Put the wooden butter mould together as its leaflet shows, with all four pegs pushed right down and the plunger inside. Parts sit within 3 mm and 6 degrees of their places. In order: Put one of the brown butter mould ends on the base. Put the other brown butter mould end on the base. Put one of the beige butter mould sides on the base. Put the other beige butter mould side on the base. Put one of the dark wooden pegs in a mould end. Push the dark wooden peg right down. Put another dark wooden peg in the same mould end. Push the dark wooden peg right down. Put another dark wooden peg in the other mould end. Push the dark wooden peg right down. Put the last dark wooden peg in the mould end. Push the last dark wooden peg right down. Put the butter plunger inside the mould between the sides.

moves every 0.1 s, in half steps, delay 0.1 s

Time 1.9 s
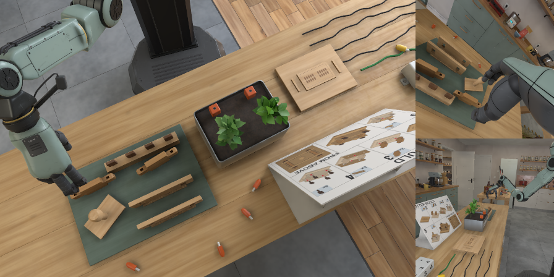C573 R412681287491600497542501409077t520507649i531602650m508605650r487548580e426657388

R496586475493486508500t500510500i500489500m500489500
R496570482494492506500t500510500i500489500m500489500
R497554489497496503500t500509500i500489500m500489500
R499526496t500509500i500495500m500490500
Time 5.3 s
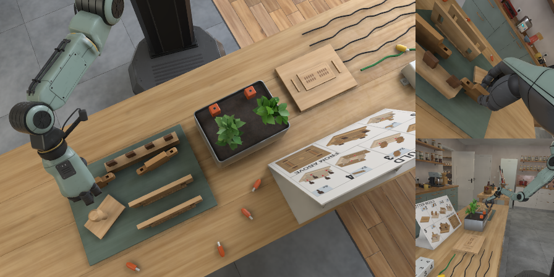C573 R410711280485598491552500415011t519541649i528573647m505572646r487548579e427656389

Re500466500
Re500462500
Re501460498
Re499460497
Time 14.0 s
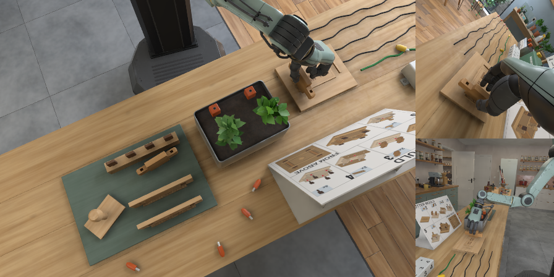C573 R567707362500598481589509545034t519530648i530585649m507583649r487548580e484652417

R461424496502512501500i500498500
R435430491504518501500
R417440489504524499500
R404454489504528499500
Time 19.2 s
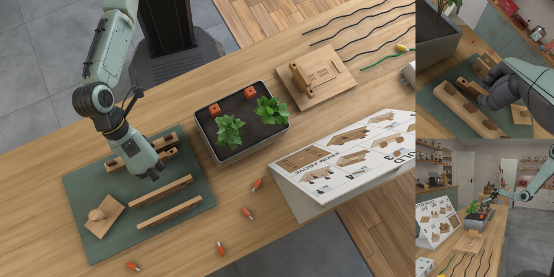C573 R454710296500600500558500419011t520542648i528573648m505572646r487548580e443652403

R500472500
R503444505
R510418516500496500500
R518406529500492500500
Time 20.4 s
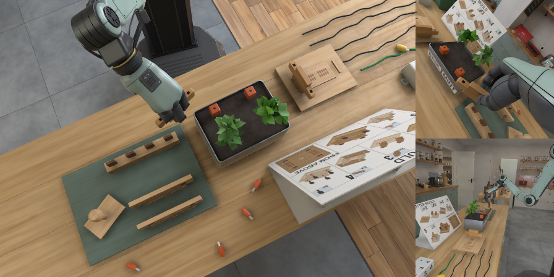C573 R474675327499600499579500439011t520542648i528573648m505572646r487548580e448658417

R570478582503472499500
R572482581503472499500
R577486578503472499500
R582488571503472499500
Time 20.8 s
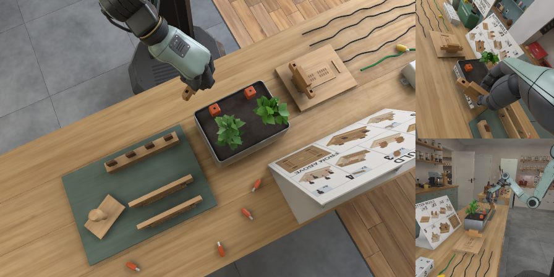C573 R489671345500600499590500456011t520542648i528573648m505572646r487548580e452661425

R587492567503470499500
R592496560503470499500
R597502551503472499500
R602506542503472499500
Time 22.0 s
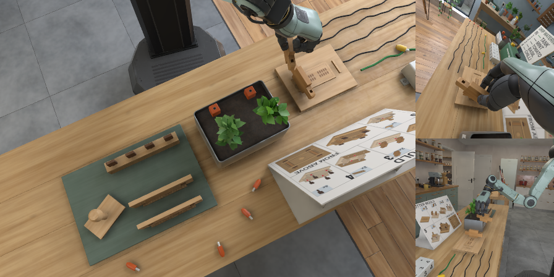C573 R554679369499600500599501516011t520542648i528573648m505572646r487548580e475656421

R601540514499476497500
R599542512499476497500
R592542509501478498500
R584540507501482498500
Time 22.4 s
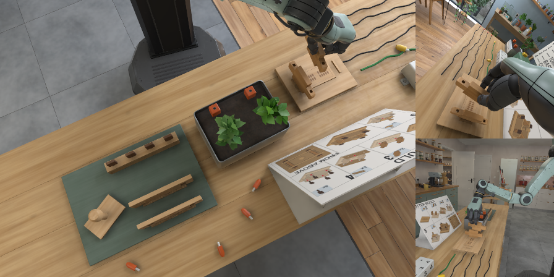C573 R576688372498600500594501534011t520542648i528573648m505572646r487548580e488650416

R575540508499484496500
R565540507499486496500
R555540506499488497500
R542542506499490497500
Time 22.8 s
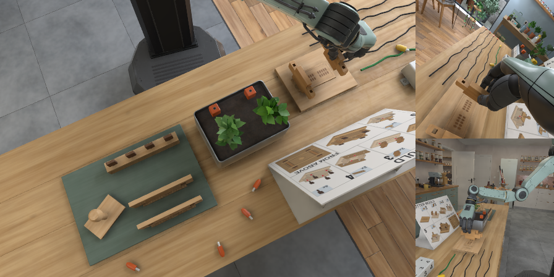C573 R592697373499600501589501545011t520542648i528573648m505572646r487548580e500640410

R528544503499494497500
R515528501
R504510501
hold
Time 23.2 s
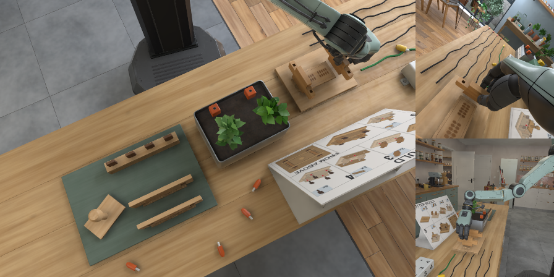C573 R597705373499600500588501548011t520542648i528573648m505572646r487548580e507634407

hold
R500502500499500502500
R500504500501500504500
R503506499500500506500
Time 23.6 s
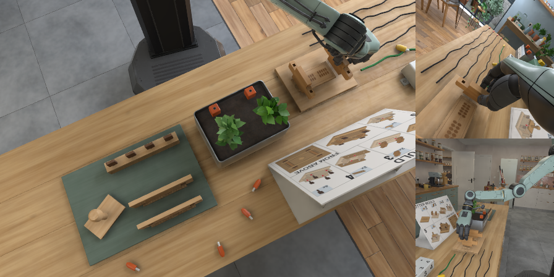C573 R597705373499600500588501548011t520542648i528573648m505572646r487548580e507634407

R502506501500498506500
R500508500
R501510498
R500512500
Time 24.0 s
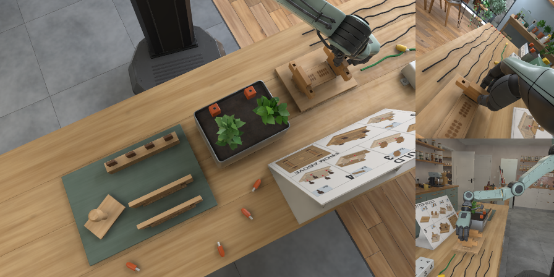C573 R597707373495600500587504549011t520542648i528573648m505572646r487548580e510630406

R500510500
hold
hold
hold
R500502500t500505498i500498499m500498499
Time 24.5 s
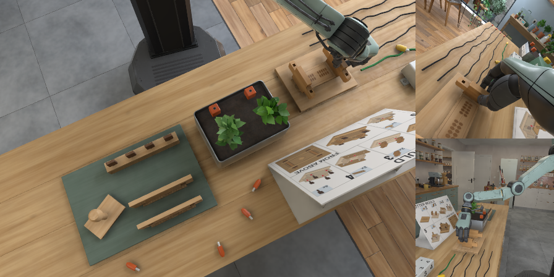C573 R597709373495600500587504549011t520542648i528573648m505572646r487548580e510630406

Rt499500500i500499500m500499500
Rt500499500i500501500m500501500
hold
Rt500499500i500502500m500502500
Ri500502500
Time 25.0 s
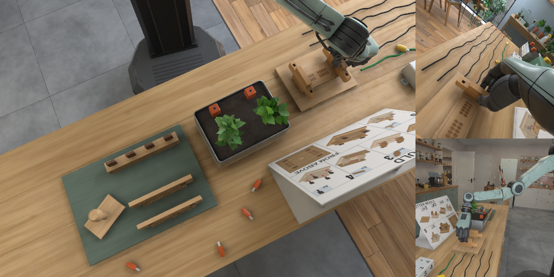C573 R597709373495600500587504549014t520540649i528574648m505573646r487548580e510630406

Rt500498500i500502500m500502500
Rt500499500i500501500
R500486500t500498500m500501501
R500462500t500495500i501501501m502503502
R494440498500502500500i502501501m502503503
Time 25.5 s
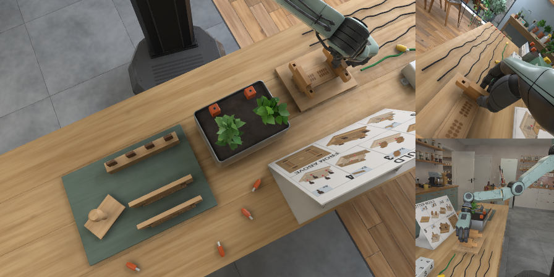C573 R597708373495600500587504549018t519538649i528576648m505575646r487548580e510630406

R485424493500504500500i502502501m502503503
R475416486500508500500
R463416477500512500500m501501501
R451420469499514502500
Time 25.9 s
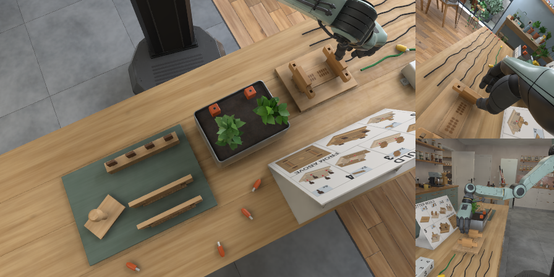C573 R594692372496600499589504546025t519534649i531578650m507579649r487548580e505635408

R441426462499516502500
R434432457500520500500
R431436454500522500500
R428440451500522500500
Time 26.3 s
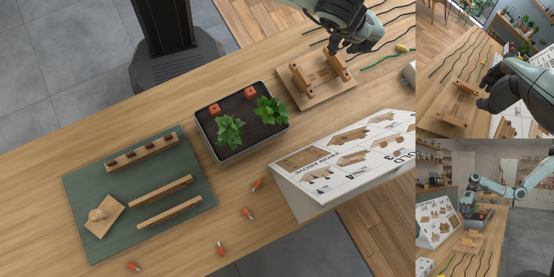C573 R582675364497600499594503534026t519534649i531578650m508579650r487548580e498640407

R427444448497522501500
R425448446497524501500
R426452444497526501500
R425456439497526501500
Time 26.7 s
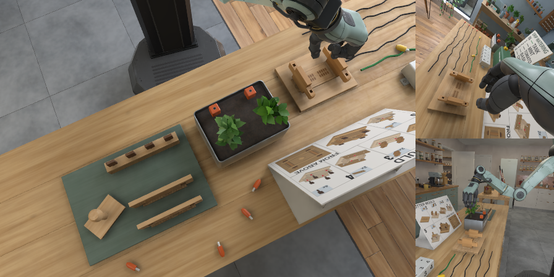C573 R566662353498600497599503517026t519534649i531578650m508579650r487548580e490643404

R422462436497526501500
R423466432497526501500
R424472431497526501500
R426478431496528501500
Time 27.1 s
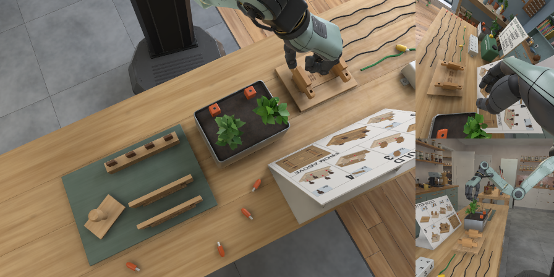C573 R549654339497600496600503497026t519534649i531578650m508579650r487548580e483643399

R426484429496528501500
R427488427496528501500
R428496426496528501500
R428502424496528501500
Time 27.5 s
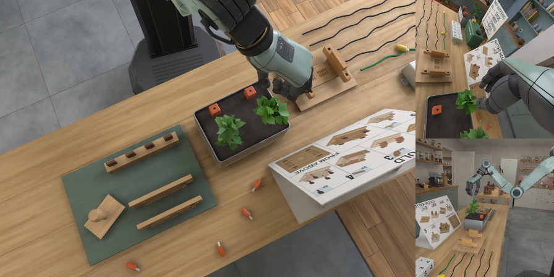C573 R532650323497600494597502475026t519534649i531578650m508579650r487548580e476641393

R431506422496528501500
R433510423495528503500
R432514425495528503500
R432516425495528503500
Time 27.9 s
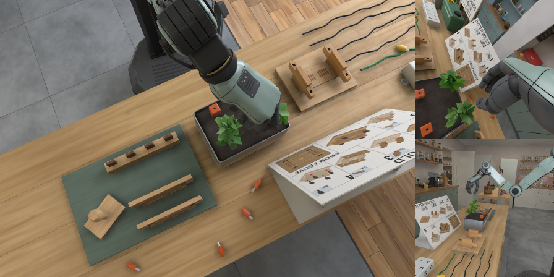C573 R516651306495600493589502455026t519534649i531578650m508579650r487548580e469639389

R430520424495528503500
R430522424495526503500
R432526427495526503500
R433530429495526503500
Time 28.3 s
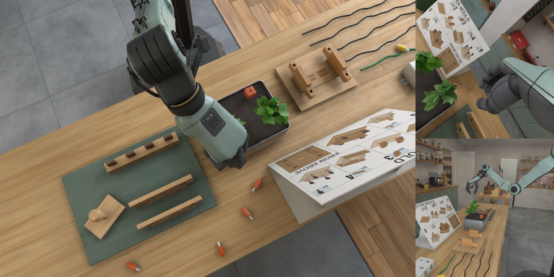C573 R500655289491599492578502437026t519534649i531578650m508579650r487548580e464636384

R432536431495526503500
R431540435495524503500
R432546439495522503500
R435554443495522503500
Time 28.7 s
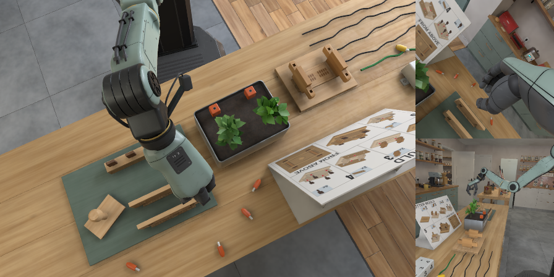C573 R485663274489599492564502423026t519534649i531578650m508579650r487548580e459633379

R440560451495520503500
R448560460495516503500
R466554474495510503500
R484538486
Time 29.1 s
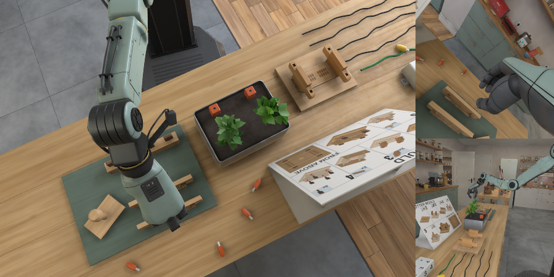C573 R471676263486599493551501414026t519534649i531578650m508579650r487548580e454629376

R495520496
hold
R502500501
hold
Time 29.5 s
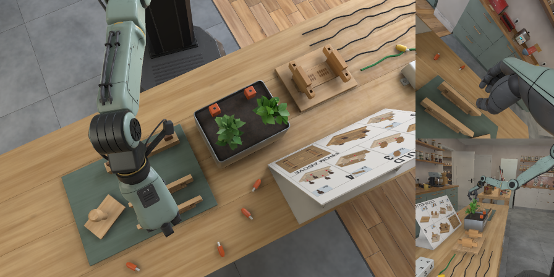C573 R468681261485599492550500413026t519534649i531578650m508579650r487548580e453629376

hold
hold
R500508500e500506500
R500522500e500522500
R500538500e500538500
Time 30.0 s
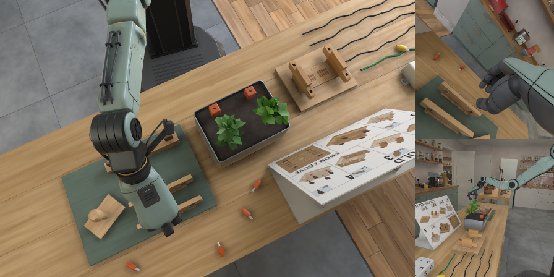C573 R468681261485598491550500413026t519534649i531578650m508579650r487548580e454629376

R500548500e500544500
R500550500e500542500
R500544500e500540500
R500532500e500540500
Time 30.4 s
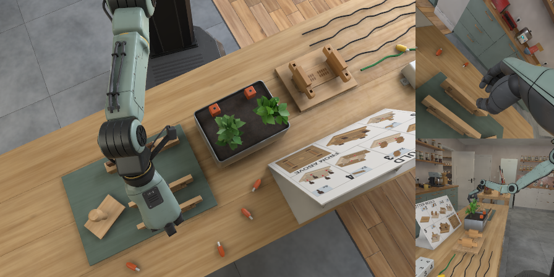C573 R468692261485598491550500413026t519534649i531578650m508579650r487548580e454638376

R500514500e500528500
hold
R500498500
hold
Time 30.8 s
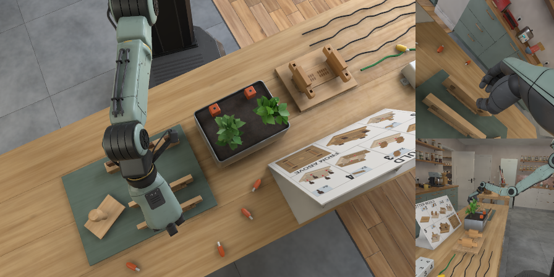C573 R468696261485598491550500413026t519534649i531578650m508579650r487548580e454644376

hold
R500518500
R500536500
R500544500
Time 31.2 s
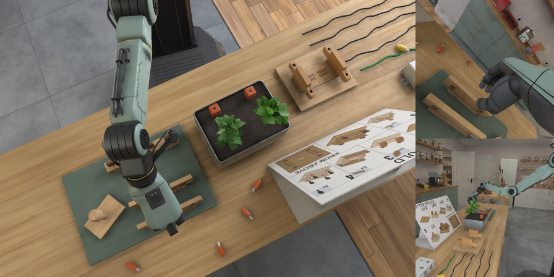C573 R468697261485598491550500413026t519534649i531578650m508579650r487548580e454644376

R500544500
R500542500
R500540500
R500532500
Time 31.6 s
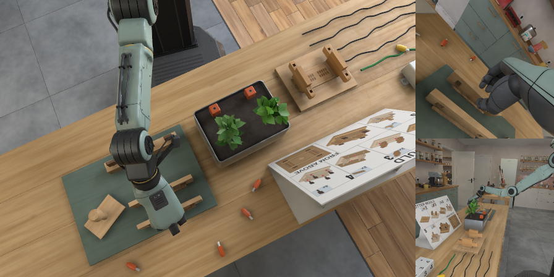C573 R468707261485598492550500413026t519534649i531578650m508579650r487548580e454644376

R500522500
R500510500
R500504500
hold
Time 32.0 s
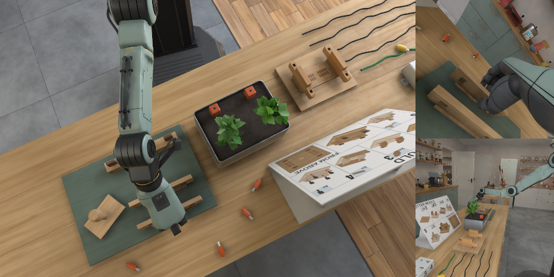C573 R468712261485598491550500413026t519534649i531578650m508579650r487548580e454643375

hold
Rt500505500i498497500m499497500
Rt501511498i498494498m499494498
Rt501511498m499494498
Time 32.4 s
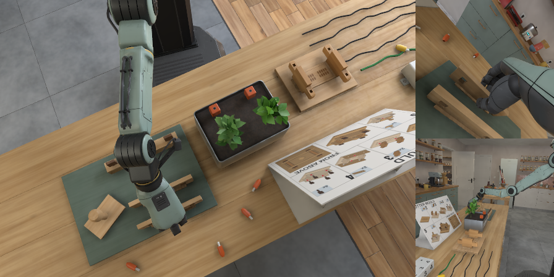C573 R468712261485598491550500413022t519536649i530577650m507577650r487548580e454643375

Rt502511497i499494498m499494497
Rt502510498i499494498m499494498
Rt501511497m499494497
Rt501511496
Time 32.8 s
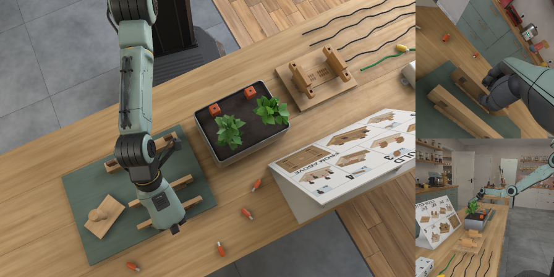C573 R468712261485598491550500413008t521545647i528572648m506571647r487548580e454643375

Rt500512496m499494497
hold
hold
R499470502t501512496
R498442506
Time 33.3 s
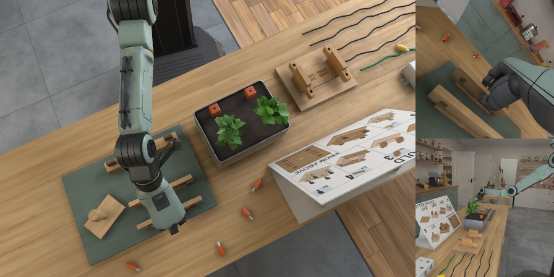C573 R468712261485598492550500413007t520545647i528573648m504570647r487548580e454643375

R495428515500502500500
R493422527
R489426539
R486434550
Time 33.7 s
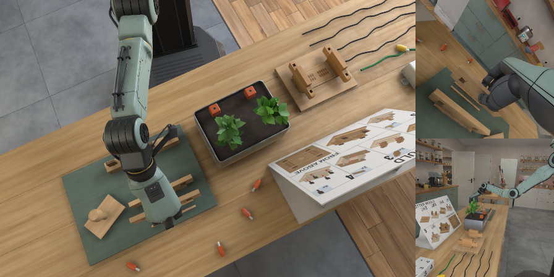C573 R467695266485598491549499413007t520545647i528573648m504570647r487548580e453648379

R484442560502502501500
R481446570
R477452581
R481454590503502499500
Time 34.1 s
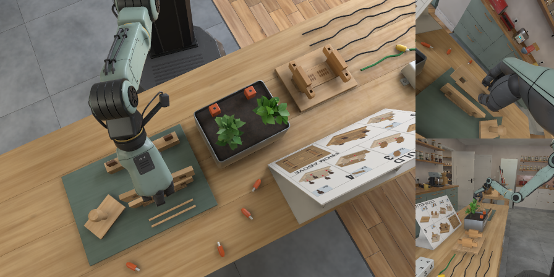C573 R463683280485598490549499413007t520545647i528573648m504570647r487548580e452656388

R487454597
R497456598
R508460602504500501500
R522464600
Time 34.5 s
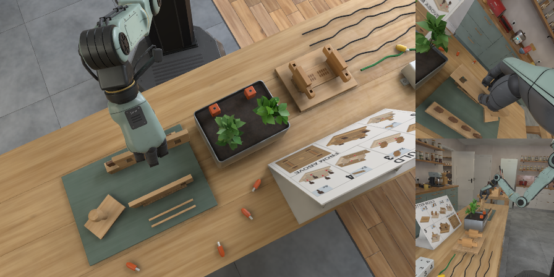C573 R462673301485598490548498412007t520545647i528573648m504570647r487548580e450665400

R535468598
R547472594504498501500
R558476591
R569482584504496499500
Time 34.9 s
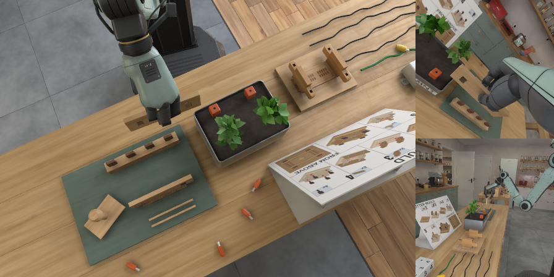C573 R470666322485598490549499413007t520545647i528573648m504570647r487548580e453670410

R578488576
R587494569502496501500
R593496562502494501500
R594498559
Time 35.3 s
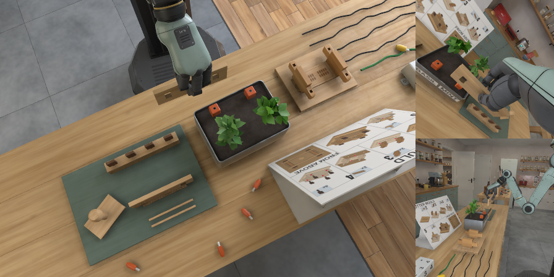C573 R488664339485598490551499414007t520545647i528573648m504570647r487548580e460673418

R596502553503496499500
R600504548501494498500
R599504545500494500500
R600506542
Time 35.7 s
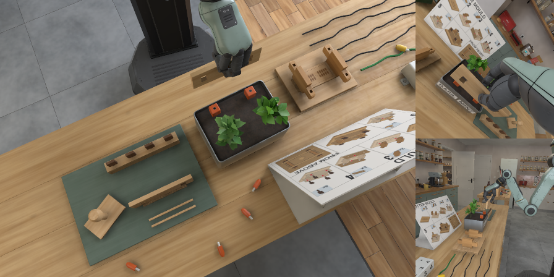C573 R510664350485598490554500416007t520545647i528573648m504570647r487548580e468674423

R602506536501496498500
R603506532
R604508528
R607508521501498498500
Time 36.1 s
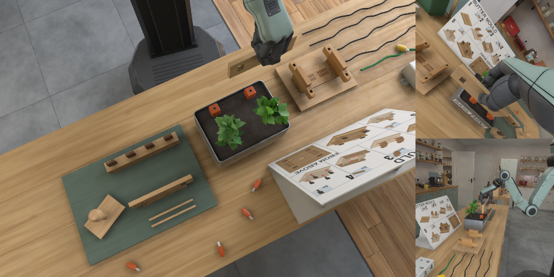C573 R533666358485598490556500417007t520545647i528573648m504570647r487548580e478672426

R607510514
R607512508
R608512500
R607512489501502498500
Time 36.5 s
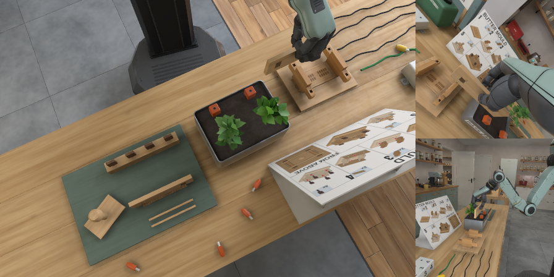C573 R557669360485598491556501417007t520545647i528573648m504570647r487548580e490668425

R606514478501504498500
R596526471499504497500
R584540469499504497500
R564556473
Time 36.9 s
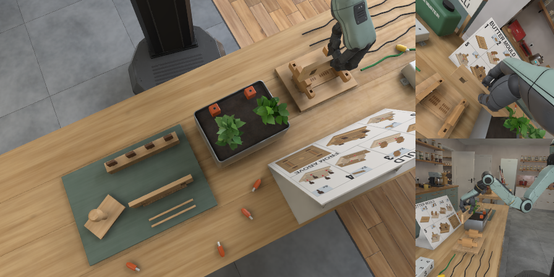C573 R580674355484598492554502416007t520545647i528573648m504570647r487548580e503659422

R544572481497502497500
R529582489
R518582491
R509580492
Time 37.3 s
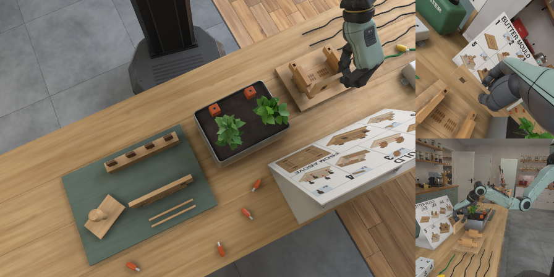C573 R589690352484598491552501415007t520545647i528573648m504570647r487548580e507656421

R504578493
R501570496
R499560497
R497538497
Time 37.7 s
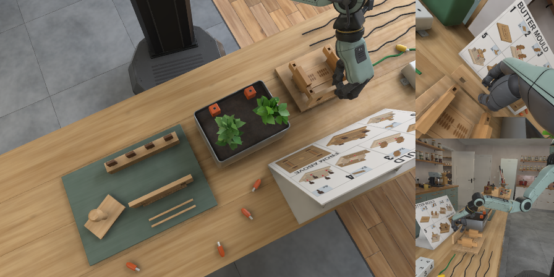C573 R591706351484598491552501415007t520545647i528573648m504570647r487548580e506657422

R497514497
hold
hold
hold
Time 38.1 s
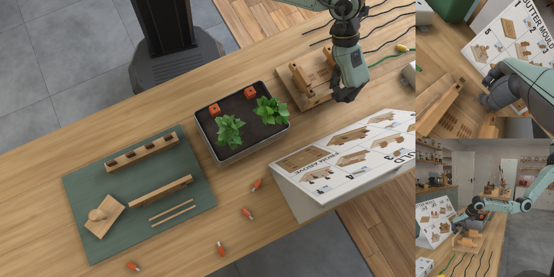C573 R591710351485598491552500415007t520545647i528573648m504570647r487548580e505658422

R499504504503500499500
R496506507506498500500
R492504510504498499500
R494502513503498499500
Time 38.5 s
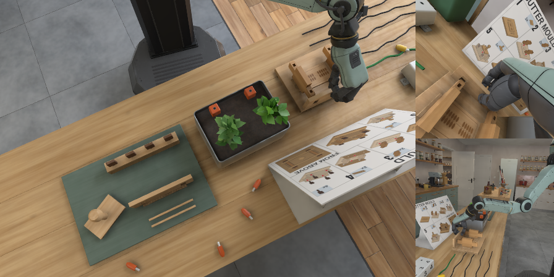C573 R590710352485599493553502415007t520545647i528573648m504570647r487548580e505658422

R492502516
R492498518
R489500522
R487500525
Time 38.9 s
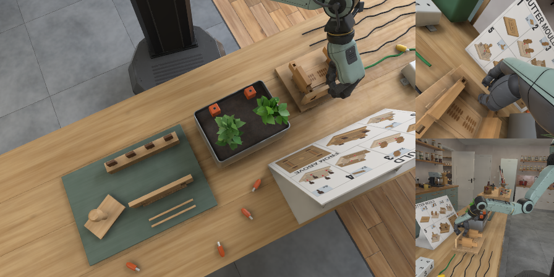C573 R589711356486599494554502416007t520545647i528573648m504570647r487548580e502660424

R488500523
R489500520
R494500513
hold
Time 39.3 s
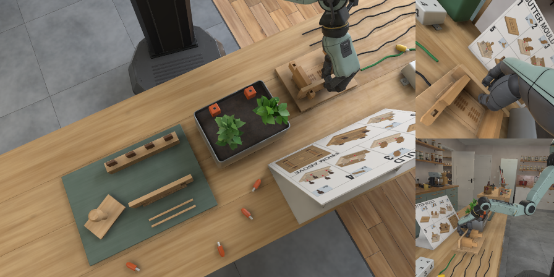C573 R586711360486599494554502416007t520545647i528573648m504570647r487548580e499663427

hold
Rt501509497i500496499m500496498
Rt500503499i500499499m500499499
Rt500499500i500501500m500501500
hold
Rt500499500i500501500m500501500
Rt500499500i500501500m500501500
